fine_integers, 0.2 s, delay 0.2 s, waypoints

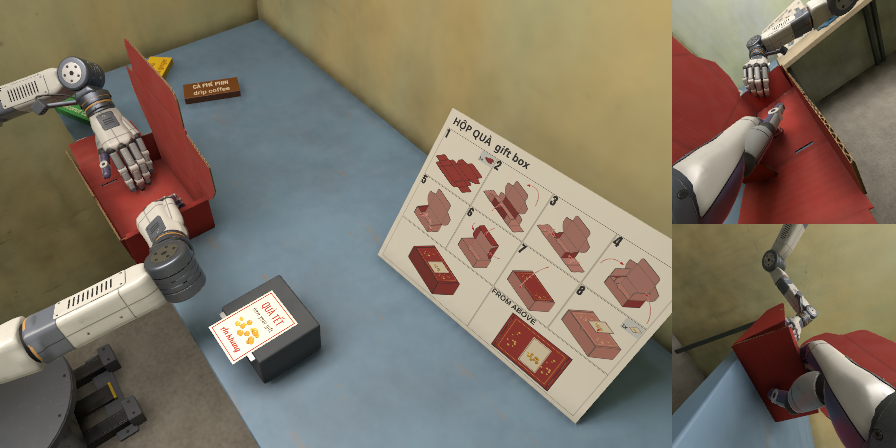R 600 -180 840, 40 52 -76, -35 85 40, 18, tips 21 30 126, 22 64 125, 4 62 124, -13 62 121, -27 63 108. L 550 52 801, 2 -26 -97, -18 95 -26, 0, tips 56 -104 74, 21 -106 124, 4 -109 126, -12 -107 122, -28 -98 105. Camera 571 -894 1604, 30 58 -76, 89 -46 -1
59963,-17994,84039,-3399,25336,6711,1798,2060,3031,12558,2163,6429,12550,393,6229,12433,-1288,6181,12140,-2715,6256,10846,54974,5159,80077,2853,-30929,4114,0,5583,-10400,7394,2112,-10552,12428,427,-10857,12616,-1221,-10704,12183,-2798,-9762,10530

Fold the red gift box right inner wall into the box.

60202,-18124,81863,-3780,24429,7249,454,1680,4789,11994,2095,5718,12379,402,6162,12360,-1288,5983,12139,-2803,6428,10931,54800,5089,78507,2868,-30618,3479,0,5524,-10405,7487,2111,-10642,12422,541,-9818,12720,-1267,-10754,12176,-2764,-9777,10523
